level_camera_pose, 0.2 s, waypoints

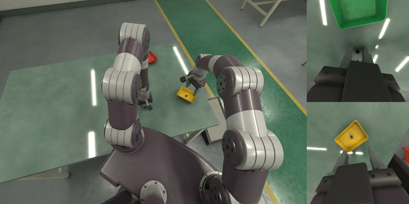R 232 651 445, 0 100 1, 50 0 -87, 60. L -57 764 390, 0 100 0, 97 0 25, 30. Camera 782, 0 88 48, 100 0 0
R558663361500600501550500413060 L486691347500600500597500525030

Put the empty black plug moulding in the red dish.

L486692347500600500597500524030
